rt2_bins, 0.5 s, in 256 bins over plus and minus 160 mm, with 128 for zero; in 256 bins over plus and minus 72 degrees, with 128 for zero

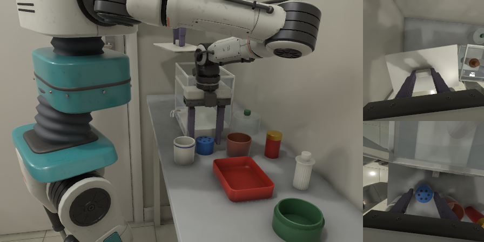R 339 -163 36, 0 0 -100, 89 -46 0, 70. L 555 263 271, 0 0 -100, -23 -97 0, 49. Base. Camera -216 -767 420, 57 74 -37, 80 -60 2

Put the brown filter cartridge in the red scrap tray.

0 130 129 211 129 128 122 115 128 128 128 128 128 128 177 128 128 128
